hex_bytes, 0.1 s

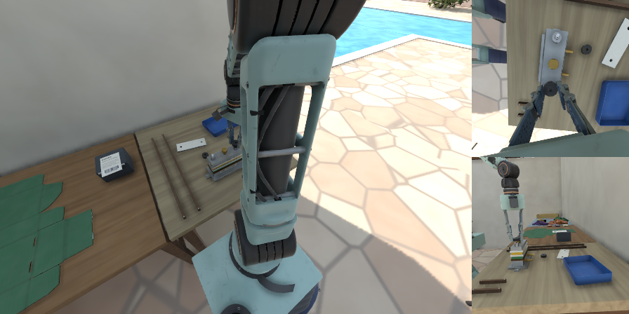R -1 474 477, -1 100 0, -81 -1 58, 31. Camera 625, 0 77 64, 100 0 0

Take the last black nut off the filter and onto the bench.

8017FF7F67EC7FE789D1C
